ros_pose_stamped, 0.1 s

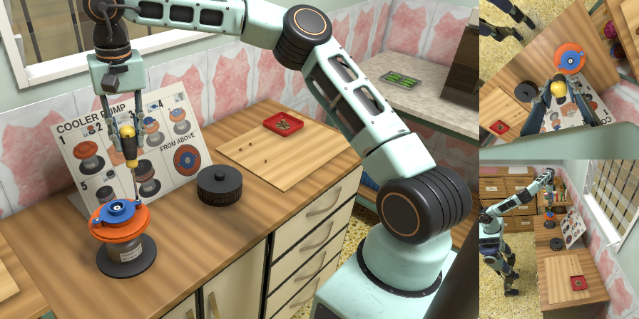R 564 213 1185, 1 -1 -100, 38 93 0, 32. Base. Camera -81 547 1637, 56 -59 -59, -71 -70 3
pose: {position: {x: 0.5643, y: 0.2132, z: 1.1852}, orientation: {x: 0.193, y: 0.981, z: -0.002, w: 0.006}}
gripper: {position: 0.0321}
base: {forward: 0.0000, left: 0.0000, turn_left: 0.000}

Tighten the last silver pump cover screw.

pose: {position: {x: 0.5636, y: 0.2146, z: 1.1802}, orientation: {x: 0.420, y: 0.907, z: -0.001, w: 0.006}}
gripper: {position: 0.0231}
base: {forward: 0.0000, left: 0.0001, turn_left: 0.000}
